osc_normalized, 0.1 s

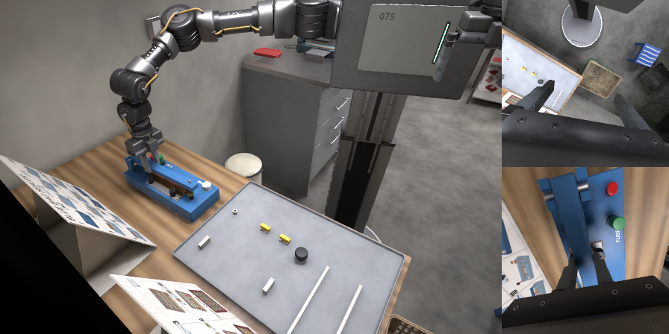R 377 -705 109, 3 4 -100, -95 32 -2, 29. L 296 112 466, 0 0 -100, 0 100 0, 110. Camera 991 -151 714, -73 -24 -64, -30 95 -2

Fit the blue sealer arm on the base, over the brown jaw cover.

[-0.004, -0.004, -0.014, 0.000, 0.000, 0.000, 1.00, 0.000, 0.000, 0.000, 0.000, 0.000, 0.000, -1.00]
